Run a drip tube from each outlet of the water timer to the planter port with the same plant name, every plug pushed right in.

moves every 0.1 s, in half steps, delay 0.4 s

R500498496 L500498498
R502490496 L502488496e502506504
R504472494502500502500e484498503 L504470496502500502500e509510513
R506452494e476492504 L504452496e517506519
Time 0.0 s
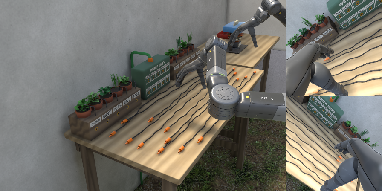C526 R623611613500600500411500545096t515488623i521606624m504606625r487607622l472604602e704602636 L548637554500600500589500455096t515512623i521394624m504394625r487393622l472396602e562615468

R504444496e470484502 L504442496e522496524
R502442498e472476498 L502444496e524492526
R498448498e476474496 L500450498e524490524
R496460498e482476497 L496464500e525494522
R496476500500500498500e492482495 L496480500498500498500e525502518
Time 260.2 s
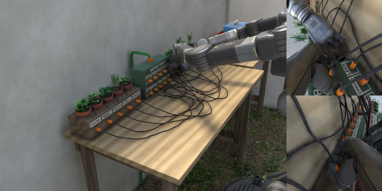C526 R547671671448575541446508416000t523536605i523553606m506544563r490542557l478542551e649602653 L531654647443575534441491419000t520463604i521446607m506457565r490459557l478459552e557600539

R496496502t495495501i494509501m500499509r500499505l501499504 L496496498t497506503i496493500m500499508r500501508l501502506
R502496496t495492502i494512502m500501508r500498508l500498504 L504496494t496509503i495489501m500499508l500501504
R502492494t496491503i497512502m500500506r500499507l500499503 L506496494t497510503i497488501m500500506
Rt495492502 L506496494i497490501r500500502l500500502
R504488498i500501500l501500502 L511488493t499501499i498497500
R508482495t498498500m500500501r500500501 L515472489t500499499i499501500e485484489
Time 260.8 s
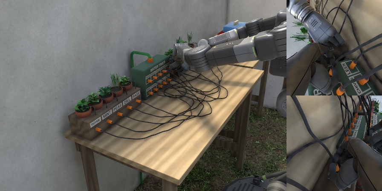C526 R547671671448575541446509416001t521535604i519557605m506544570r490541560l478541554e651601654 L531654647442574533442491419000t520465605i520443606m506456570r491459562l479460556e556600537

R511474491t501502500l500500502 L517458485l500500501
R511470489l500500502e511474513 L517452481i500502500l500500501
R513470489 L513454463502496500500
R513470491 L506462438502492498500
R517468489500502500500 L496474412502486498500
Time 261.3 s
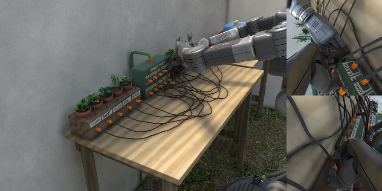C526 R548669670448574542446508417014t516526607i518566608m506544574r490540566l479540557e653599655 L533651646442574533442491419012t517472606i517433608m506457574r491460565l479460558e553599535

R521464487500504500500 L487486397502482498500
R529464486500508502500 L484492391502480498500
R539464487500512502500 L482494388502480498500
R543468487498514502500e531436516 L485494401502484498500
R537474489498514502500e519438511 L487496425502488500500
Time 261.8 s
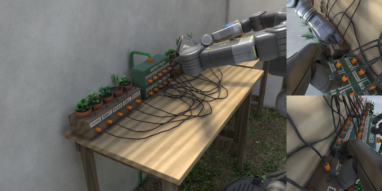C526 R551662668448574542445508417012t517528607i518566608m506544574r490540566l478540559e658593659 L534642632440574531448493415011t517472606i517434608m506457574r491460565l478460559e545597522

R529480490498512502500e510440507 L492498443502490500500
R527486492498510500500e504450504 L491498451502490500500
R527484492498510500500 L492498449500490498500
R535480486498512500500 L491494435502490498500
R545472485498518502500 L488492415502486500500
